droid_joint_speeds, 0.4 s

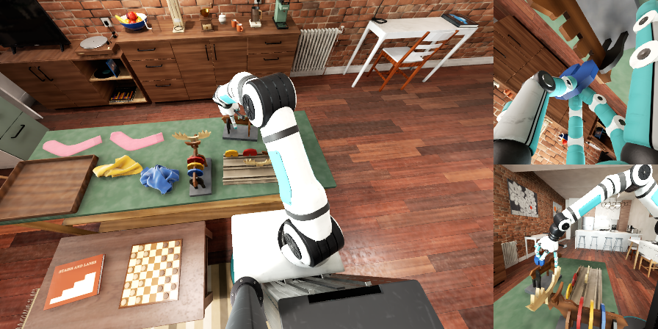R joints -20 45 82 -42 28 -26, 811 183 226, 56 -12 -82, 20 98 -1, 5, tips 0 -11 145, 96 -32 142, 6 9 145, -6 8 146, -89 -29 145. Torso joints 763. Camera 41 180 896, 51 -6 -86, -11 -99 0

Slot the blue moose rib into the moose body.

[-0.03, 0.03, 0.04, -0.28, -0.02, 0.24, 0.97, 0.000, 0.000, 0.000, 0.000, 0.000, 0.000, 0.000, 0.000, 0.000, 0.000, 0.000, 0.000, 0.000, 0.000, 0.000, 0.000]
